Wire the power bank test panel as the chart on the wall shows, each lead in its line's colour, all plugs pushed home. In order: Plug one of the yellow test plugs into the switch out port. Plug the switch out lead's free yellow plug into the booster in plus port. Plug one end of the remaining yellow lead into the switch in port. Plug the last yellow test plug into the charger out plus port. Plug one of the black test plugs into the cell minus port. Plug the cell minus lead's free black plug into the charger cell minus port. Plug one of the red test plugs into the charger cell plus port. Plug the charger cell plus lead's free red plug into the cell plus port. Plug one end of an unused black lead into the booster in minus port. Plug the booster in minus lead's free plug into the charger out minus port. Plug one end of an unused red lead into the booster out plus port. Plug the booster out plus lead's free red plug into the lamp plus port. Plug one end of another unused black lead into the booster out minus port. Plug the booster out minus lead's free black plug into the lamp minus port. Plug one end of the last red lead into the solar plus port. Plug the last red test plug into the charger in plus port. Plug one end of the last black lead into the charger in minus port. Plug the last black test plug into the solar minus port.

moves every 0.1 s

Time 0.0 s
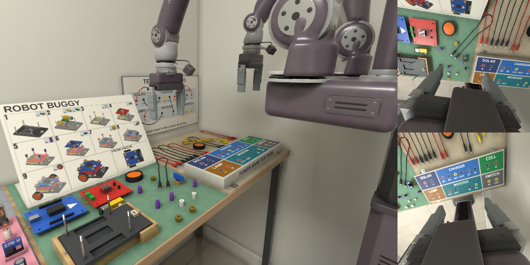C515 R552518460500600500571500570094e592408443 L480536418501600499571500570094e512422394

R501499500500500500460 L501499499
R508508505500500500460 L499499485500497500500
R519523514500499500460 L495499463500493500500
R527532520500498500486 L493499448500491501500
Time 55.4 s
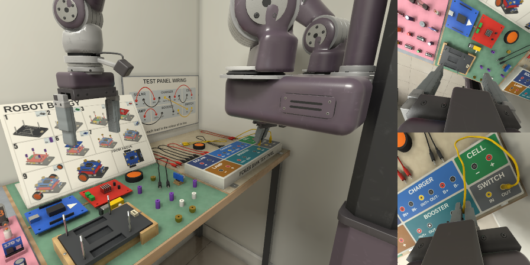C515 R568572471483594528586500550011e564455479 L449536360500600500547500588094e485418357

R501501499
R501502499
R501503500
R501504500
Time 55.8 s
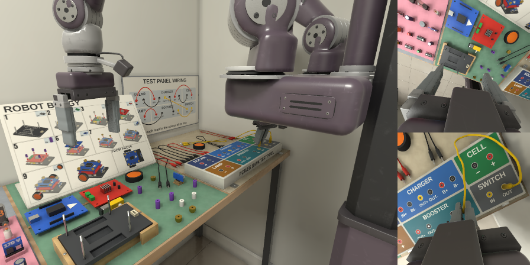C515 R568574471483594528586500550011e564457479 L449536360500600500547500588094e485418357

R501503499
hold
hold
R501504500 Le504503500
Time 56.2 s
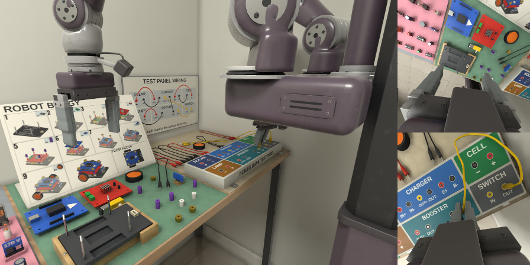C515 R568574471483594529586500550011e564458479 L449536360500600500547500588094e485418357

R501508499
R501511499
R501513499
R501510499
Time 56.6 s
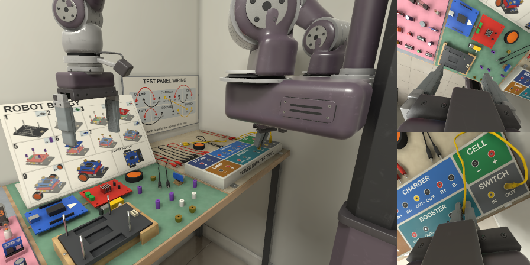C515 R568577471483594530586500550011e563461480 L449536360500600500547500588094e486419357

hold
R501505500
R501502500
hold
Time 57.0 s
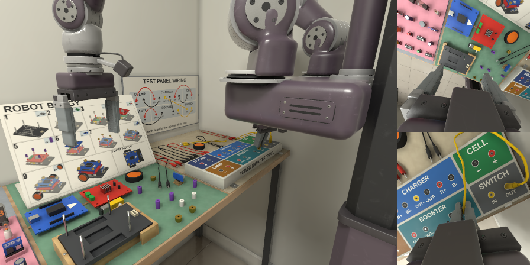C515 R568577471483594529586500550011e564461480 L449536360500600500547500588094e486419357

hold
hold
R501500500
R501499500
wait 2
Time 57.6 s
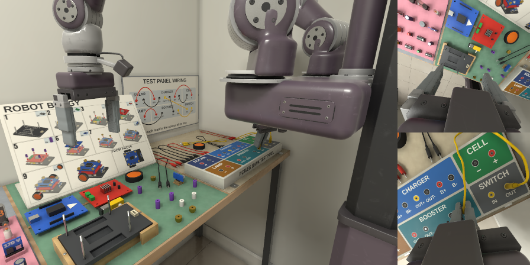C515 R568577471483594528586500550011e564460480 L449536360500600500547500588094e486419357

R501498500500500500510
R501498500500500500509
R501497499
R501489499
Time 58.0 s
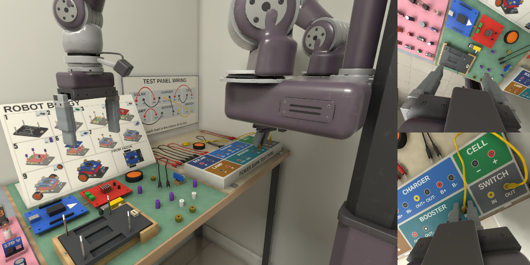C515 R568576471483594528586500550020e564460479 L449536360500600500547500588094e486419357

R500479500
R494468504
R487463508499501501500
R474472514497506504500
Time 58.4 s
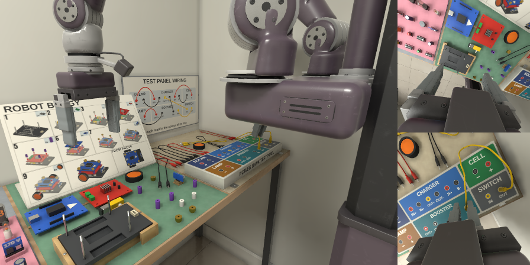C515 R565564472483594528587501550020e564445475 L449536360500600500547500588094e486419357

R462487520494512506500
R456496523491520507500
R455499523489526508500
R457500523489529506500
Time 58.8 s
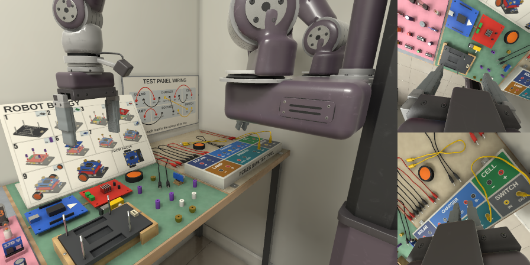C515 R547561481480596522596514523020e558437470 L449536360500600500547500588094e486419357

R458500523491529504500
R458500522492530504500
R457499522492530504500
R459499522492529504500
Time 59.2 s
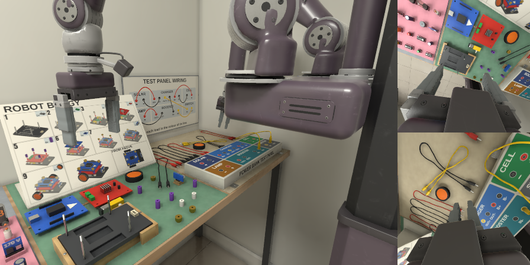C515 R529561491484597517596520478020e551439468 L449536360500600500547500588094e486419357

R461500521492528504500
R460501520489528505500
R456501520485529507500
R456507520486530507500
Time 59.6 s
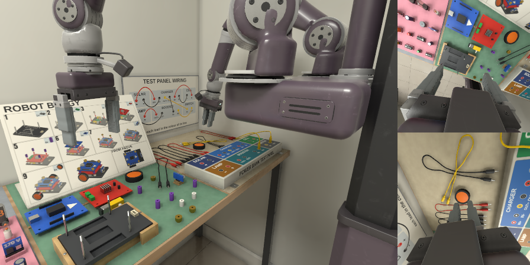C515 R511562500483598507576518438020e546446471 L449536360500600500547500588094e486419357

R459515520488531504500
R464523518490530501500
R467528517490530500500
R473528515492525500500
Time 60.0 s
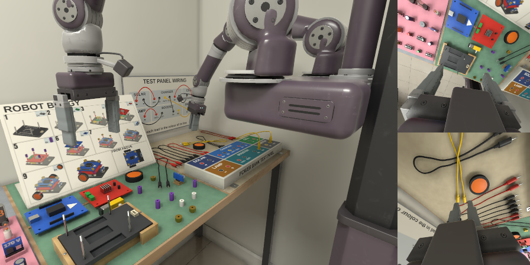C515 R494571508483598498540505409020e540466475 L449536360500600500547500588094e486419357

R479523512495519500500
R488513507498511500500
R496505502
R501501500500501501500
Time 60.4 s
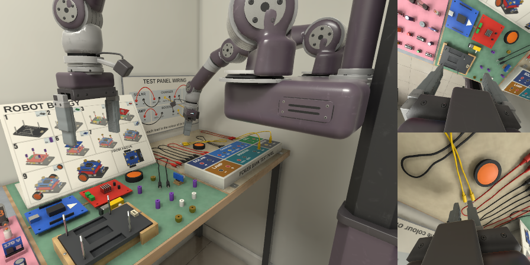C515 R488577512483599496523500403020e539481475 L449536360500600500547500588094e486419357

hold
hold
R501499500
R501499500500499500500
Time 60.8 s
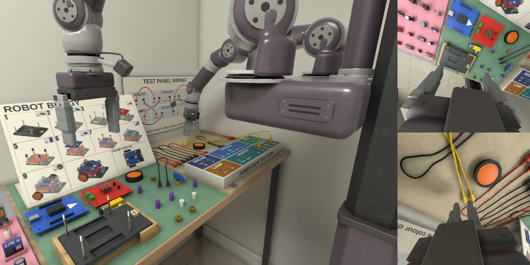C515 R488577512483598496523500403020e539481475 L449536360500600500547500588094e486419357

R502500500503487500500
R504501500505473500500
R505502500506466499500
R505502500506464499500
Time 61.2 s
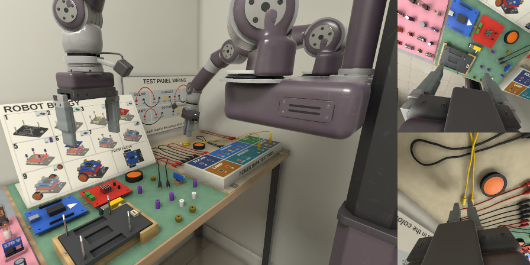C515 R489578512485599496558506419020e539482475 L449536360500600500547500588094e486419357

R504502500506463500500
R504502501506463500500
R505502501506463499500
R505502500505464499500
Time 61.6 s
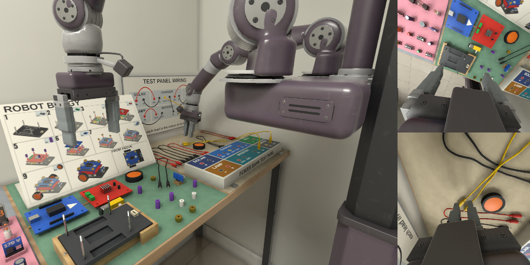C515 R490579512488599498592510462020e539483475 L449536360500600500547500588094e486419357

R504502500504464499500
R504502500504463499500
R505502500504463499500
R505502500504463499500
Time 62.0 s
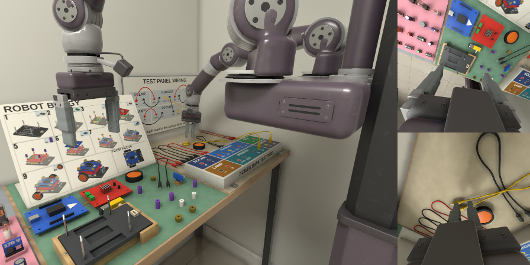C515 R492581513490600498598510515020e539485475 L449536360500600500547500588094e486419357

R504502500504464498500
R504502500504463498500
R504502500503463499500
R505502500503463499500
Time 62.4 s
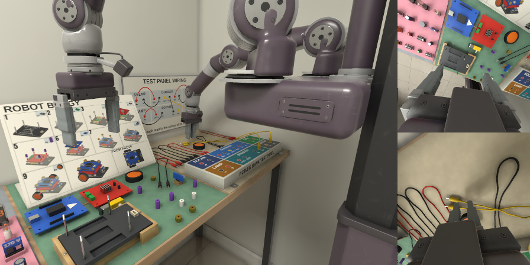C515 R493582513494600498576506565020e539487474 L449536360500600500547500588094e486419357

R505502500503464498500
R504502500502464498500
R504502500502463498500
R505502500502463499500
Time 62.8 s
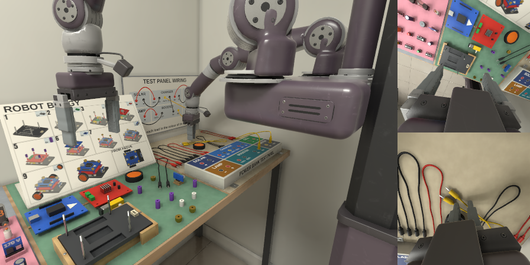C515 R494583513497600500531501595020e539489474 L449536360500600500547500588094e486419357

R505502499501463499500
R505502500501464498500
R504501500501471498500
R503501499501480499500
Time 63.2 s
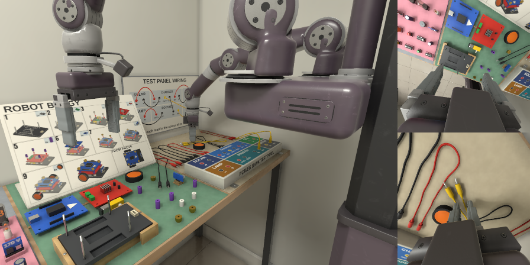C515 R496584513500600500485500599020e539490474 L449536360500600500547500588094e486419357

R502505500500489500500
R502511500500496500500
R502510499
R501504499500500500511
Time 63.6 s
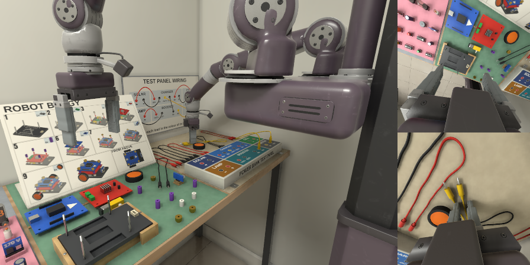C515 R496588513500600500478500598020e540495473 L449536360500600500547500588094e486419357

R501500498
R503500495
R502498495
R501497498
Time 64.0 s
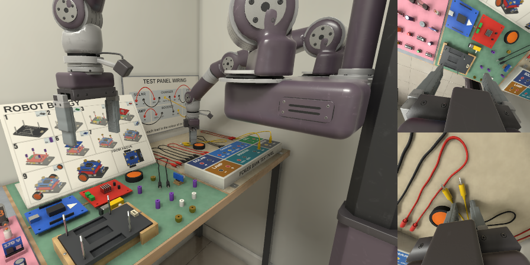C515 R496588512500600500478500598031e539493473 L449536360500600500547500588094e486419357

R501491500
R501485500500499500489
R501486500502485501500
R500493500503466501500
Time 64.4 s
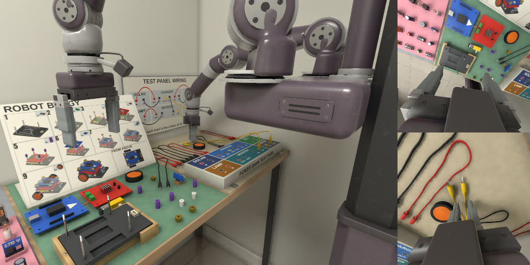C515 R496584512499600502464498593020e538487473 L449536360500600500547500588094e486419357

R498497500504455500500
R498498501504453501500
R498497501504453501500
R498497500504453501500
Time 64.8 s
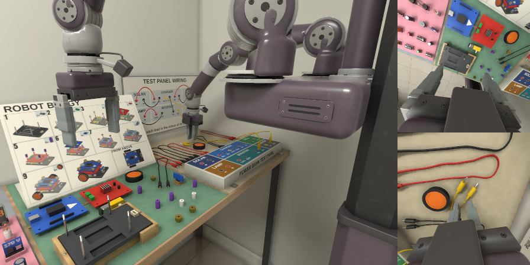C515 R494583512495600506412493548020e538484473 L449536360500600500547500588094e486419357

R498497500504453501500e499492501
R499498500504453501500
R498498500504453501500
R497497500504453501500
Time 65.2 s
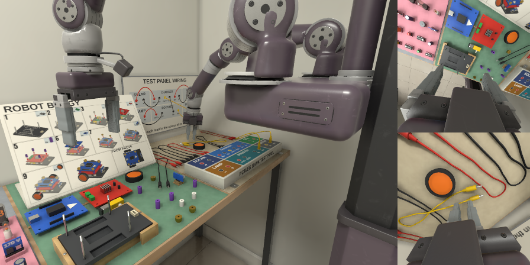C515 R493583512490599506402491481020e538481473 L449536360500600500547500588094e486419357

R498498500504454501500
R499498500503464501500
R501499500502482501500
R501499500
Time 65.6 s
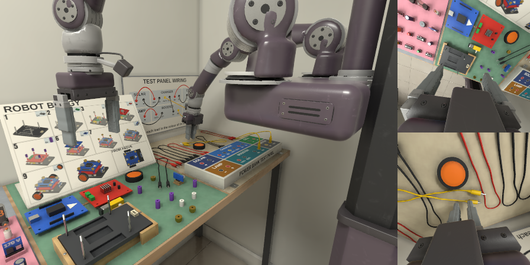C515 R492582512486599506419492442020e539480474 L449536360500600500547500588094e486419357

hold
R501498500500500500500
R501499500500501500500
R501498500497515501500
R500498499495533502500
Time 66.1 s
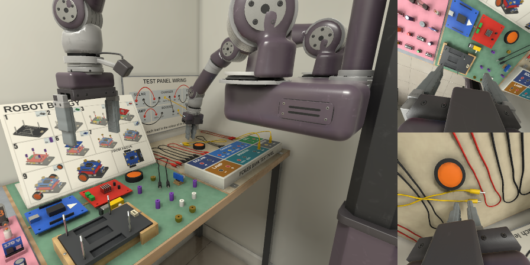C515 R492582513486599505411490455020e539480474 L449536360500600500547500588094e486419357

R499497499493543502500
R499497499493545503500
R500498500493545503500
R500498500493545502500
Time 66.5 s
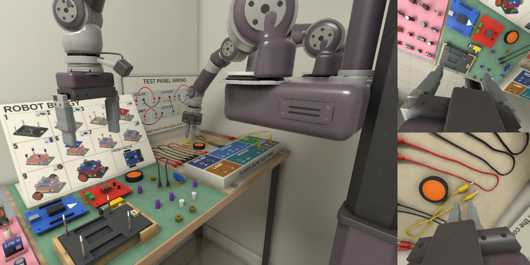C515 R492581512486599504403485521020e539480474 L449536360500600500547500588094e486419357

R500497500492546502500
R500498499492545502500
R500498499492546501500
R500497500493545501500
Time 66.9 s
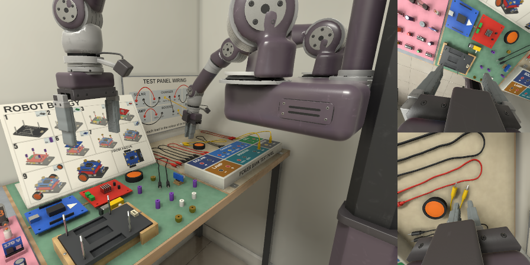C515 R491581512486599502438489578020e539481474 L449536360500600500547500588094e486419357

R500497500493545501500
R500497499493546502500
R500498499492545501500
R499497500492545501500
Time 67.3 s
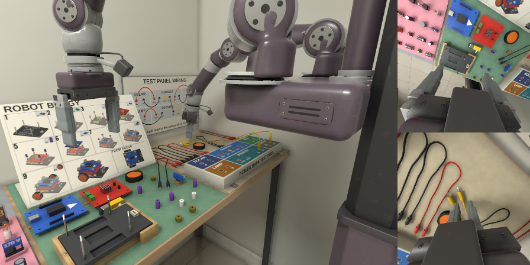C515 R490580512485599501500499600020e539480474 L449536360500600500547500588094e486419357

R500498500492545501500
R500497500492546501500
R500497499492546501500
R500497499492545500500
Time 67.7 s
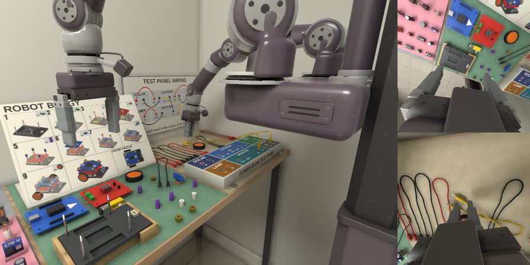C515 R490579512484599500563510577020e539481475 L449536360500600500547500588094e486419357

R500498499492545500500
R500498499493545500500
R500498499492545500500
R500497499492545500500
